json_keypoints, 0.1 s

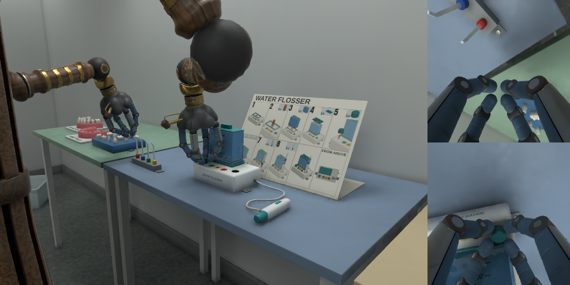R 503 -86 77, 17 1 -99, 83 54 14, 30, tips 0 -24 178, 24 0 179, 0 25 178, -25 -2 178. L 461 326 114, 43 10 -90, -90 -1 -43, 16, tips 0 18 178, 18 0 179, 0 -18 179, -18 0 179. Base. Camera -166 -859 365, 66 71 -23, 73 -68 -1
{"right": {"points": [483.2, -86.8, 195.5, 482.8, -99.7, 73.7, 523.9, -72.6, 80.8], "thumb": [0.0, -24.3, 178.0], "index": [24.2, -0.1, 178.9], "middle": [-0.2, 25.0, 178.3], "ring": [-24.5, -1.5, 178.5]}, "left": {"points": [409.4, 313.6, 221.7, 444.5, 325.8, 106.2, 476.8, 326.2, 121.6], "thumb": [0.0, 17.6, 178.4], "index": [17.9, 0.4, 178.7], "middle": [-0.2, -17.8, 178.7], "ring": [-17.8, 0.3, 178.8]}, "base": [0.0, 0.0, 0.000]}

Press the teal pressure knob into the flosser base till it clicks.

{"right": {"points": [483.5, -86.9, 195.6, 483.1, -99.7, 73.7, 524.1, -72.6, 80.9], "thumb": [0.0, -24.1, 178.1], "index": [24.1, -0.1, 178.9], "middle": [-0.2, 24.9, 178.4], "ring": [-25.9, -1.4, 178.6]}, "left": {"points": [409.4, 313.8, 221.7, 444.2, 325.9, 106.0, 477.2, 326.3, 121.7], "thumb": [0.0, 18.0, 178.6], "index": [18.5, 0.4, 178.9], "middle": [-0.2, -18.5, 178.9], "ring": [-17.7, 0.3, 178.8]}, "base": [0.1, 0.1, 0.000]}
